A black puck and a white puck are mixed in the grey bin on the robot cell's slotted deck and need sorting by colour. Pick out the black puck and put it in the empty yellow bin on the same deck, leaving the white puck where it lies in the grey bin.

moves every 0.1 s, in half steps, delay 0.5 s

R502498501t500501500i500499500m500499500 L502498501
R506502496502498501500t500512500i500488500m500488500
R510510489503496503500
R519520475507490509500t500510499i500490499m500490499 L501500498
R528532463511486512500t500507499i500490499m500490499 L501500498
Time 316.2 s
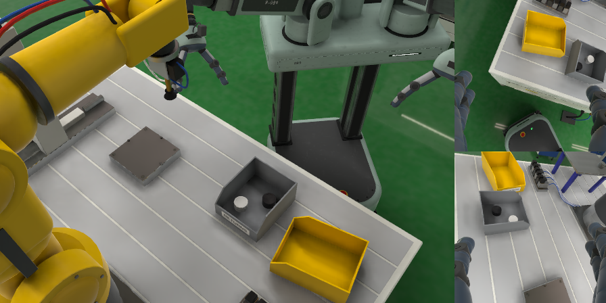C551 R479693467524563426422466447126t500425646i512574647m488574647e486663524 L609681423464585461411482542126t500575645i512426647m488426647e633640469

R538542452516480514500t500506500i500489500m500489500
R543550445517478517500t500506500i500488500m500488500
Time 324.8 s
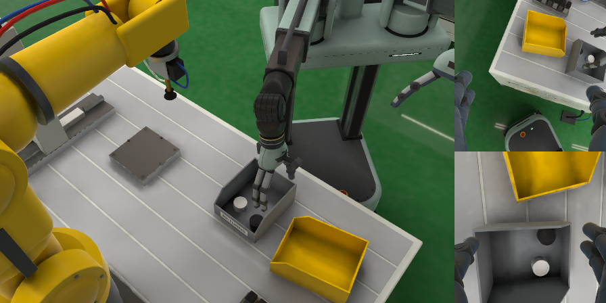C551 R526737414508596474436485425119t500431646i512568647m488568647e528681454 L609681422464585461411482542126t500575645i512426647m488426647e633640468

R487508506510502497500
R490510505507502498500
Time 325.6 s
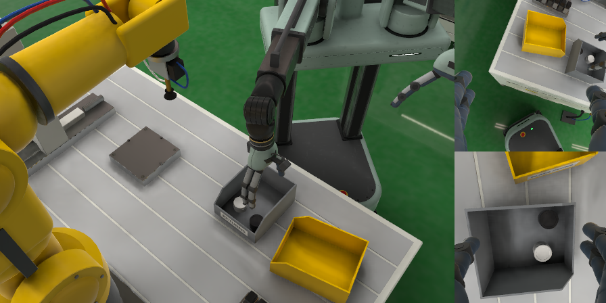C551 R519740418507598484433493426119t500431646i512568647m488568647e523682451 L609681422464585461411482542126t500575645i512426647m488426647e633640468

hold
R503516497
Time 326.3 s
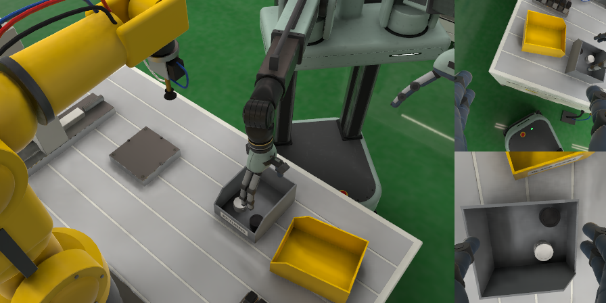C551 R519742418507599485433494426119t500431646i512568647m488568647e523684451 L609681422464585461411482542126t500575645i512426647m488426647e633640468

R505558491502500501500
R505544493
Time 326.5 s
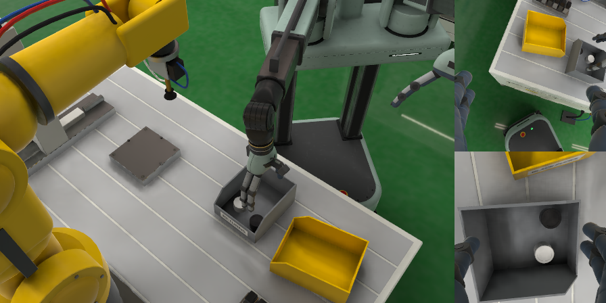C551 R519746417507599485433494426119t500431646i512568647m488568647e523688450 L609681422464585461411482542126t500575645i512426647m488426647e633640469

R503534497
R503526499
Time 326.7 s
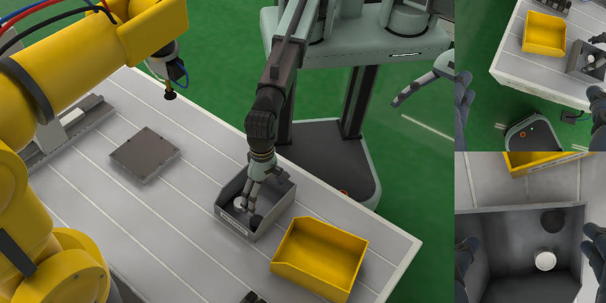C551 R520753416506599486433493426119t500431646i512568647m488568647e524693449 L609681422464585461411482542126t500575645i512426647m488426647e633640468

R503516499
hold
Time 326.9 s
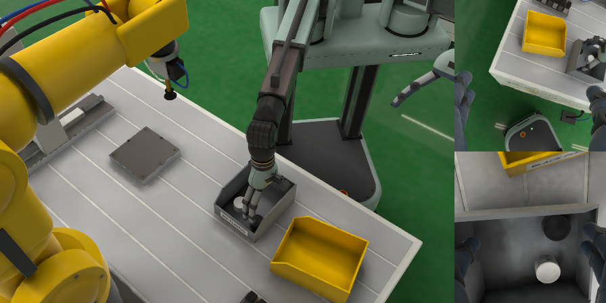C551 R520759415506599486432494427119t500431646i512568647m488568647e524698447 L609681422464585461411482542126t500575645i512426647m488426647e633640468

hold
Rt500506500i500494500m500495500
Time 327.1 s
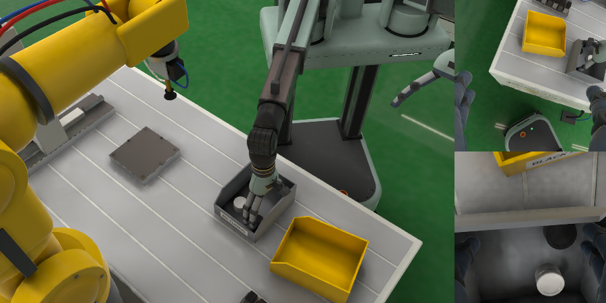C551 R521763415506599487433494426119t500431646i512568647m488568647e524701447 L609681422464585461411482542126t500575645i512426647m488426647e633640468

Rt500512500i500488500m500488500
Ri500488500m500489500
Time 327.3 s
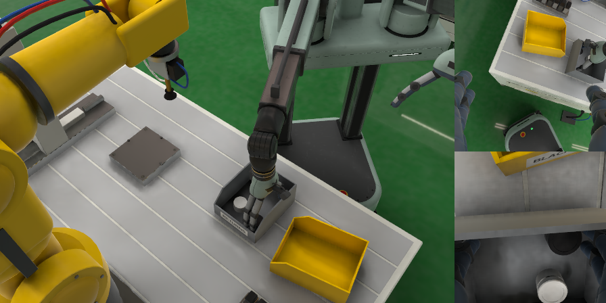C551 R521765415506599487433494426119t500431646i512568647m488568647e524703446 L609681422464585461411482542126t500575645i512426647m488426647e633640468

Rt500508499i500488500m500489500
Ri500488500m500489500
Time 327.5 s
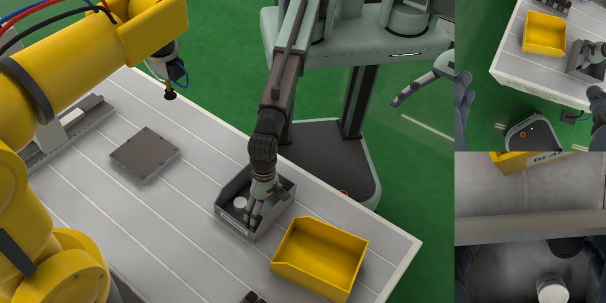C551 R521766414506599487433494426119t500431646i512568647m488568647e525703446 L609681422464585461411482542126t500575645i512426647m488426647e633640468

Rt500504500i500488500m500489500
Rt500506500i500488500m500489500
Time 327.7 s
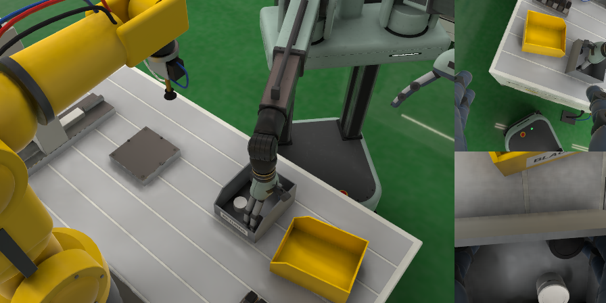C551 R521766414506599487433494426112t500435646i512564647m488565647e525703446 L609681422464585461411482542126t500575645i512426647m488426647e633640468

Rt500508500i500488500m500488500
Rt500509500i500488500m500488500
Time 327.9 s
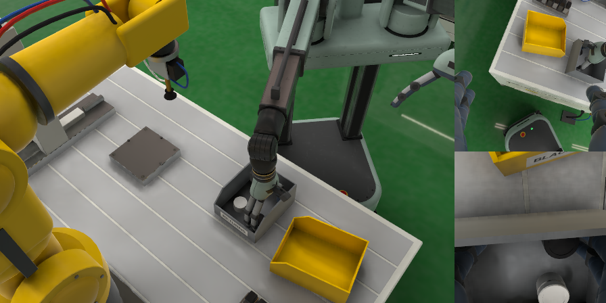C551 R521766414506599487433494426097t500442646i512556647m488557647e525703446 L609681422464585461411482542126t500575645i512426647m488426647e633640468

Rt500509500i500488500m500488500
Rt500509500i500488500m500488500
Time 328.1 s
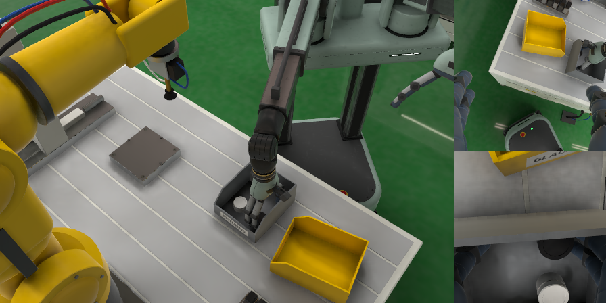C551 R521766414506599487433494426085t500445646i512547647m488548647e525703446 L609681422464585461411482542126t500575645i512426647m488426647e633640468

Rt500509500i500488500m500488500
Rt500512500i500488500m500487500
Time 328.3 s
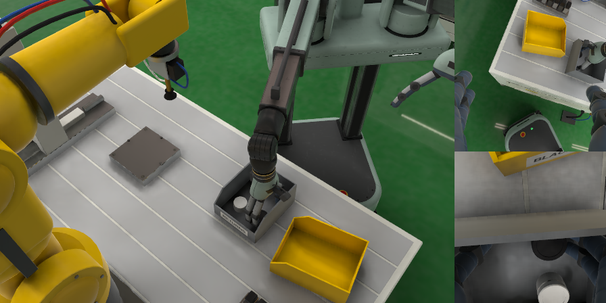C551 R521766414506599487433494426077t500448646i512542647m488544647e525703446 L609681422464585461411482542126t500575645i512426647m488426647e633640468

Rt500512500i500495500m500494500
Rt500512500i500496500m500494500
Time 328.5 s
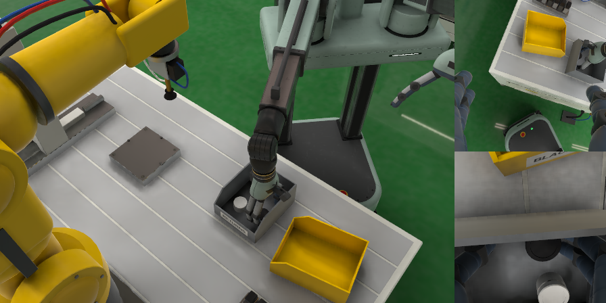C551 R521766414506599487433494426065t500454646i512535647m488536647e525703446 L609681422464585461411482542126t500575645i512426647m488426647e633640468

Rt500506500i500499500m500498500
Rt500505498i500493498m500493498
